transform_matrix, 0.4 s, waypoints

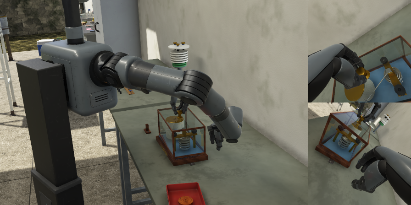R 481 -320 131, 9 14 -99, 52 84 16, 31, tips 17 23 124, 26 71 125, 6 71 124, -13 40 67. L 522 -62 205, 0 -1 -100, -95 30 -1, 19, tips 16 -28 124, 25 -64 125, 6 -63 125, -14 -58 121. Base. Camera -629 -1216 837, 61 71 -34, 74 -67 -6
right matrix: -0.852 0.516 0.086 0.481 0.523 0.841 0.137 -0.320 -0.002 0.162 -0.987 0.131; gripper: 0.031; thumb: 0.017 0.023 0.124; index: 0.026 0.071 0.125; middle: 0.006 0.071 0.124; ring: -0.013 0.040 0.067
left matrix: -0.299 -0.954 0.004 0.522 -0.954 0.299 -0.011 -0.062 0.009 -0.007 -1.000 0.205; gripper: 0.019; thumb: 0.016 -0.028 0.124; index: 0.025 -0.064 0.125; middle: 0.006 -0.063 0.125; ring: -0.014 -0.058 0.121
base: 0.000 0.000 0.000

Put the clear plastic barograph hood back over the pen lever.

right matrix: -0.852 0.516 0.086 0.481 0.523 0.841 0.137 -0.320 -0.001 0.162 -0.987 0.131; thumb: 0.016 0.023 0.124; index: 0.026 0.070 0.125; ring: -0.013 0.040 0.066
left matrix: -0.299 -0.954 0.000 0.522 -0.954 0.299 -0.008 -0.062 0.008 -0.003 -1.000 0.215; gripper: 0.005; thumb: 0.020 -0.053 0.115; index: 0.024 -0.048 0.120; middle: 0.006 -0.054 0.120; ring: -0.014 -0.057 0.120
